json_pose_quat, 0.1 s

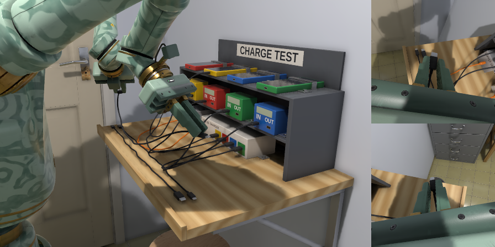R 402 -309 162, 32 -70 -64, -91 -41 0, 11. L 384 158 158, 32 69 -65, 91 -42 1, 15. Base. Camera 101 -855 372, 43 85 -30, 89 -45 -1
{"right": {"position": [0.402, -0.309, 0.162], "rotation": [0.231, 0.761, -0.491, 0.356], "gripper": 0.011}, "left": {"position": [0.384, 0.158, 0.158], "rotation": [0.225, -0.762, -0.492, -0.356], "gripper": 0.015}, "base": [0.000, 0.000, 0.000]}

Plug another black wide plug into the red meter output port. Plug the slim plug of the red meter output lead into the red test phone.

{"right": {"position": [0.427, -0.293, 0.193], "rotation": [0.191, 0.810, -0.405, 0.378], "gripper": 0.000}, "left": {"position": [0.383, 0.135, 0.176], "rotation": [0.196, -0.805, -0.416, -0.374], "gripper": 0.000}}
